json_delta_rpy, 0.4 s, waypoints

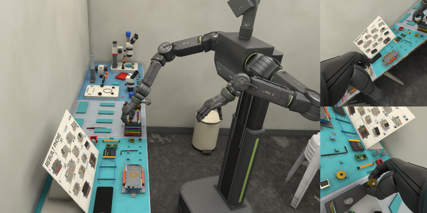R 603 -166 101, 0 0 -100, 97 24 0, 17, tips 9 24 104, 20 51 104, 6 57 105, -8 35 47, -18 35 43. L 386 324 387, 0 0 -100, -97 26 0, 81, tips 13 10 103, 18 -89 104, 3 -90 105, -11 -90 102, -24 -88 86. Base. Camera 991 1235 1016, -33 -81 -48, -94 34 7

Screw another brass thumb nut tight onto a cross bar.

{"right": {"position": {"x": 2.3, "y": -2.4, "z": 0.5}, "rotation": {"roll": -0.1, "pitch": -0.2, "yaw": -17.0}, "grip": 0.03, "thumb": {"thumb_x": 9.5, "thumb_y": 25.9, "thumb_z": -10.0}, "index": {"index_x": -1.7, "index_y": -10.2, "index_z": -3.8}, "middle": {"middle_x": -1.7, "middle_y": -15.3, "middle_z": -6.5}, "ring": {"ring_x": 0.0, "ring_y": 1.0, "ring_z": -1.0}, "little": {"little_x": 0.3, "little_y": 0.0, "little_z": -0.2}}, "left": {"position": {"x": 0.2, "y": -0.2, "z": 0.0}}}
